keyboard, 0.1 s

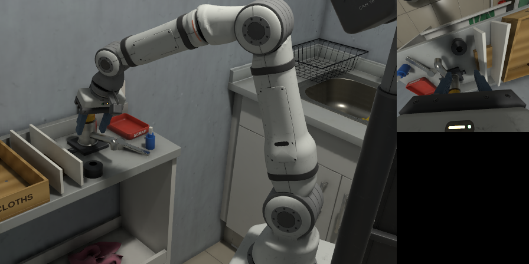R -232 603 1120, -30 94 19, -82 -15 -56, 54. Camera 724, 4 47 88, 100 -7 0

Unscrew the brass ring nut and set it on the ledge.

> a2 r6 w8 k3 e7 j1
